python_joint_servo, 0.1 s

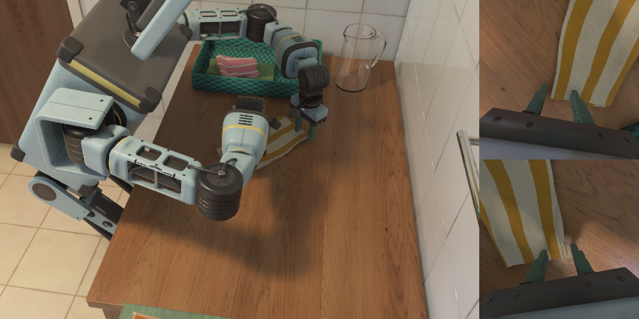R joints 119 19 -93 112 -93 86 44, 411 -21 28, -5 2 -100, 75 -66 -5, 44. L joints 119 30 -91 88 87 -89 -73, 565 156 29, -4 3 -100, -75 66 5, 44. Torso joints 299. Base. Camera 569 -1006 1021, -13 71 -70, 98 18 0
right.servo_j([2.080, 0.337, -1.629, 1.949, -1.631, 1.495, 0.769])
right.gripper.move(0.044)
left.servo_j([2.078, 0.523, -1.584, 1.529, 1.513, -1.559, -1.279])
left.gripper.move(0.044)
torso.move(0.299)
base.move(0.000, 0.000, 0.000)

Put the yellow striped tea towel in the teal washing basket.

right.servo_j([2.050, 0.340, -1.648, 1.942, -1.667, 1.469, 0.762])
right.gripper.move(0.029)
left.servo_j([2.054, 0.524, -1.601, 1.526, 1.493, -1.528, -1.280])
left.gripper.move(0.029)
